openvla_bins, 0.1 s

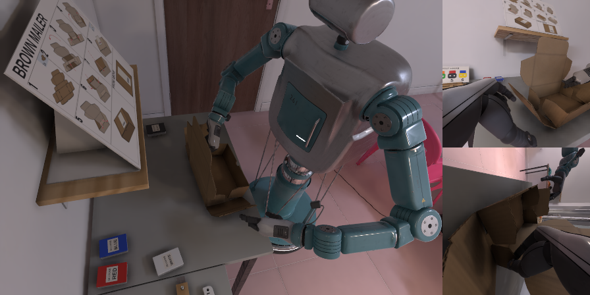R -91 20 1019, -73 56 39, 29 77 -57, 0, tips 16 40 124, 17 52 125, 7 45 63. L 109 214 826, -36 -7 93, 93 2 36, 53, tips 15 0 125, 15 -93 125, 6 -43 74. Base. Camera 822, 9 -67 -73

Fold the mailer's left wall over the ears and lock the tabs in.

128 128 128 128 129 127 0 128 128 128 128 128 128 128 128 128 125 121 131 128 127 130 141 128 128 128 128 128 128 128 128 128 128 128 128
